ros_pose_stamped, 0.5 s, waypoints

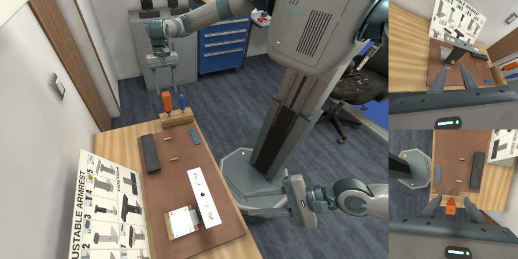R 483 -339 286, 6 15 -99, 95 -31 1, 70. L 513 253 214, 57 -58 -58, -22 -79 57, 43. Base. Camera 782 343 809, -37 -56 -74, -83 56 -1
right_pose: {position: {x: 0.4829, y: -0.3389, z: 0.2857}, orientation: {x: -0.806, y: -0.587, z: -0.068, w: 0.043}}
right_gripper: {position: 0.0696}
left_pose: {position: {x: 0.5128, y: 0.2527, z: 0.2138}, orientation: {x: 0.889, y: -0.003, z: 0.324, w: 0.323}}
left_gripper: {position: 0.0433}
base: {forward: 0.0000, left: 0.0000, turn_left: 0.000}

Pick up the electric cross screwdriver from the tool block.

right_pose: {position: {x: 0.4669, y: -0.3981, z: 0.2537}, orientation: {x: -0.797, y: -0.604, z: -0.002, w: -0.001}}
left_pose: {position: {x: 0.5126, y: 0.2531, z: 0.2137}, orientation: {x: 0.889, y: -0.003, z: 0.323, w: 0.324}}
base: {forward: -0.0003, left: -0.0003, turn_left: 0.000}
